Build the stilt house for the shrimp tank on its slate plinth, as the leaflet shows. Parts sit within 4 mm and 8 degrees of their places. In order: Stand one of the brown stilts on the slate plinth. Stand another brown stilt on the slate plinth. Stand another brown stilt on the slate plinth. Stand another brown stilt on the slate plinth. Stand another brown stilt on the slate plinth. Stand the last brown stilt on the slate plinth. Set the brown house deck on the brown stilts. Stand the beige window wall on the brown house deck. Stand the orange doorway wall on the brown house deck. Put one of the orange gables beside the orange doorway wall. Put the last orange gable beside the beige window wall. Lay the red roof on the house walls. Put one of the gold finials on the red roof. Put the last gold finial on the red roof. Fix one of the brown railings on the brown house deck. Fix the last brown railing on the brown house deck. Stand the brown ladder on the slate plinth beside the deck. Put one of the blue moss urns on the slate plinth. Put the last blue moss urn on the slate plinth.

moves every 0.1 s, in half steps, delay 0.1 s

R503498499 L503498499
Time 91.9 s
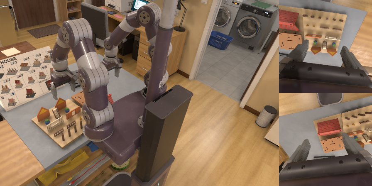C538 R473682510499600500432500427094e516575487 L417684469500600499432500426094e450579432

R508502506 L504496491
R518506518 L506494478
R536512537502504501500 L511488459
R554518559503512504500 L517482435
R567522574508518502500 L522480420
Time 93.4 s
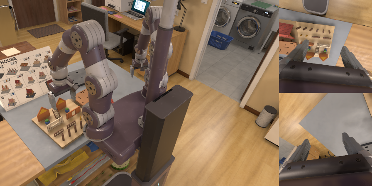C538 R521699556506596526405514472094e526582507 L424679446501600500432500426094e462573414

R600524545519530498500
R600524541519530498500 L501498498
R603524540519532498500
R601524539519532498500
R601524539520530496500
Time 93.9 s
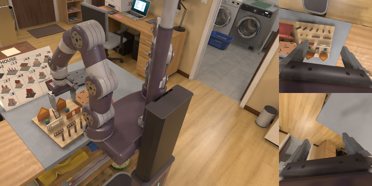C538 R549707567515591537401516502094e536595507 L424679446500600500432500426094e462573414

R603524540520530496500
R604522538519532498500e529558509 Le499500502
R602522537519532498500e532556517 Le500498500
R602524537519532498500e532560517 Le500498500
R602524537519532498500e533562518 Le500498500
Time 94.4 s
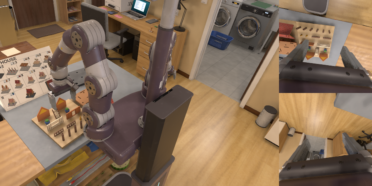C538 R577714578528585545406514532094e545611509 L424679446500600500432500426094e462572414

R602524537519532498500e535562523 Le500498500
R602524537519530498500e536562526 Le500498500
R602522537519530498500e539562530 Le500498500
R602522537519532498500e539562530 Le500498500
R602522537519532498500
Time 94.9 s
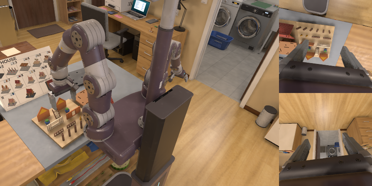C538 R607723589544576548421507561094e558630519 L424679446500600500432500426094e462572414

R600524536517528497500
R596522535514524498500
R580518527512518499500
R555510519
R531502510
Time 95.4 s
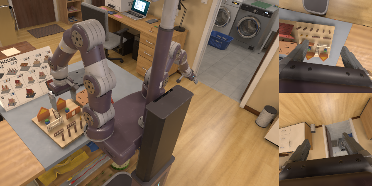C538 R629729597552572546434500575094e567642526 L424678446500600500432500426094e462572414

R509498504
hold
hold
hold
hold
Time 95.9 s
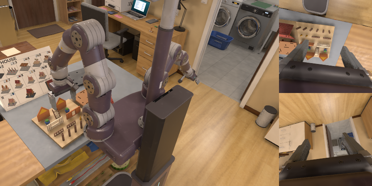C538 R631729598553571547434500575094e570644527 L424679446500600500432500426094e462572415

hold
R499496497 L498498495
hold
R499496497
L498500499
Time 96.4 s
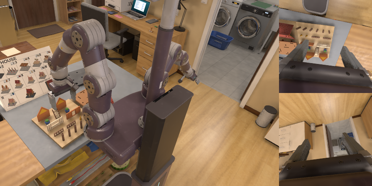C538 R632729598553571547434500575094e570644527 L424678445500600500432500426094e462572414

hold
hold
B498499504
B496498510
B493496518
B491495524
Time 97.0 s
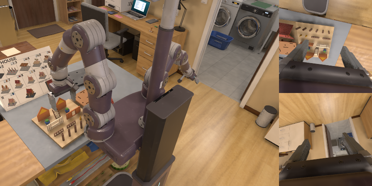C538 R629729600552571548433500574094e569644528 L425679443500600500434500425094e464572412

B488493531
B486491537
B483490544
B481489550
B479487555
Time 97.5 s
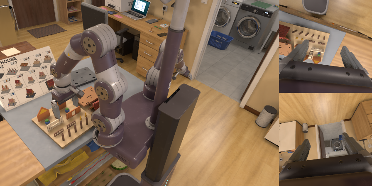C538 R614729613545571554423500564094e563644534 L433678429500600500445500417094e477572404

B477486560
B476485564
B474484569
B473483573
B472482576
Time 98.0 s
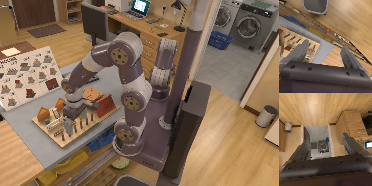C538 R586729628532571563411500546094e555644540 L449678410500600500464500407094e496572395

B471481578
B469480582
B469480583
R501498498 B469480583
B469480583
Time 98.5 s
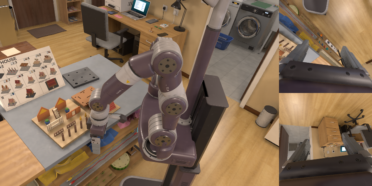C538 R543729639512571570401500517094e540644545 L478678390500600500494500400094e527572390

B469480583
B469480583
B469480582
B470481580
B472482577
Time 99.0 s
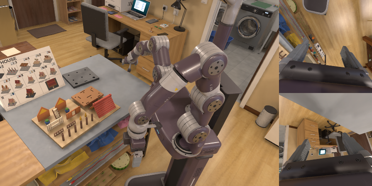C538 R498729636490571570401500486094e523644546 L513678379500600500525500403094e560572394

B472482575
B474483570
B475484567
B477486561
B478487557
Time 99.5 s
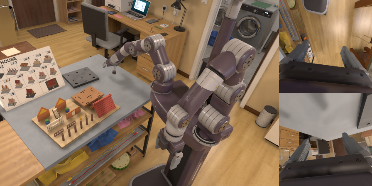C538 R460729622471571564409500459094e509644542 L545678379500600500551500414094e586572406

B480488551
B483489546
B485491540
B487493534
B490494527
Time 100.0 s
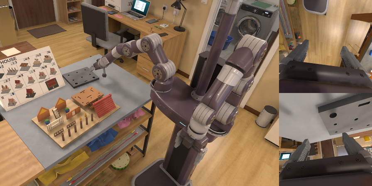C538 R437729606459571558418500442094e500644537 L566678384500600500566500425094e601572418

B493495520
B495497513
B497499506
B499494502
B500482500
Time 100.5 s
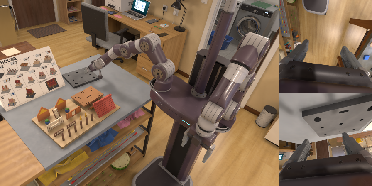C538 R429729600456571555422500437094e498644535 L574678387500600500571500430094e606572423

B500468500
B500458500
B500454500
B500459499
B500470500
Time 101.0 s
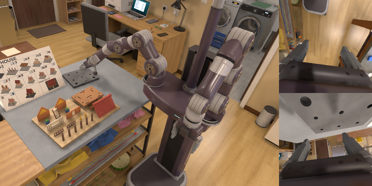C538 R415730614456571554422500437094e482644550 L559678401500600500571500430094e591572439

B500485500
hold
hold
hold
hold
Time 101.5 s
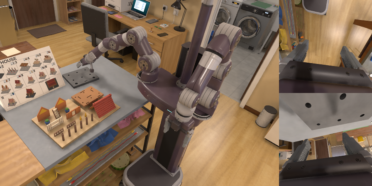C538 R412728617455571555422500437094e480643552 L556679404500600501571501430094e588572441

hold
hold
hold
hold
R491496500 L504500497
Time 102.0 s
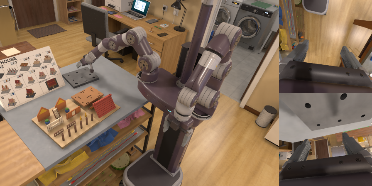C538 R411729618456571555422500437094e480644553 L555678405500600500571500430094e588572441

R475500506
R451504514500498500500
R431504518
R423506519500498500500
R428508517502496501500
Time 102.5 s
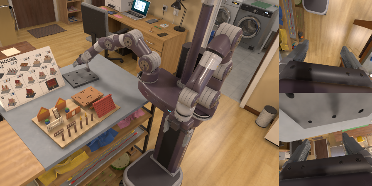C538 R401730621455571554423500436094e471646557 L556678405500600500571500430094e588572441

R448508511
R469508505
R486502502
hold
hold
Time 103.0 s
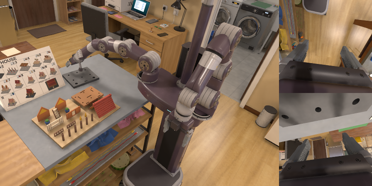C538 R388733623454571554424500435094e462652560 L556678404500600500571500430094e588572441

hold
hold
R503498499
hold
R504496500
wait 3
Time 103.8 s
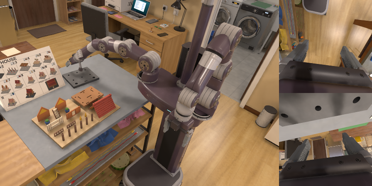C538 R389733624454570554424500435094e463652560 L556678404500600500571500430094e588572441

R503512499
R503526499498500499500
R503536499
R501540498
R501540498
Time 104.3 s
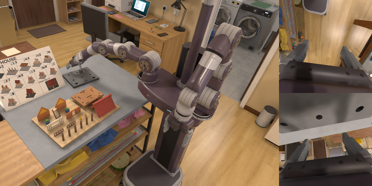C538 R389740624454571553424500435094e463660560 L556678405500600500571500430094e588572441

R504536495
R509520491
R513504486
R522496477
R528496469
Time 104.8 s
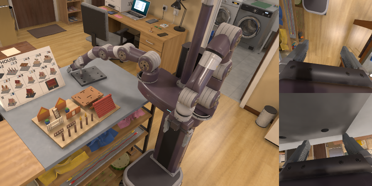C538 R390746622454571554424500435094e463665559 L556678405500600500571500430094e588572441

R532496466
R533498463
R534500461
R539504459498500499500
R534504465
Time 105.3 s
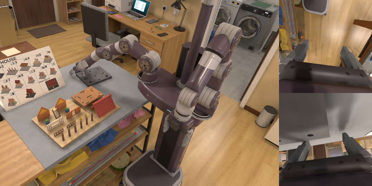C538 R398745613453570554424500434094e470661553 L555678405500600500571500430094e588572441

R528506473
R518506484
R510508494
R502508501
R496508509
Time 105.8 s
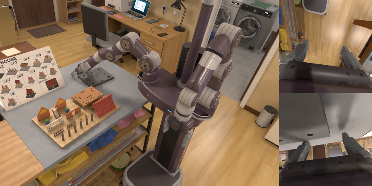C538 R401744609453570554425501434094e474660549 L556678404500600500571500430094e588572441

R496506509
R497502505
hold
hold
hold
